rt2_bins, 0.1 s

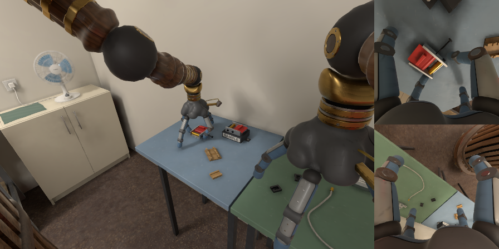R 443 -346 200, 0 0 -100, 0 100 0, 195, tips 0 -110 179, 109 0 179, 0 109 179, -109 0 179. L 637 203 22, 1 1 -100, 13 -99 -1, 75, tips 0 48 177, 121 0 175, 0 -47 177, -121 0 174. Camera 136 -396 529, 52 69 -50, 76 -64 -10

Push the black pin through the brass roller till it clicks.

0 128 128 128 128 128 128 0 128 128 128 128 128 128 128 128 128 128 128 128 128 126 128 128 128 128 139 128 131 129 132 128 125 128 126 128 125 128 126
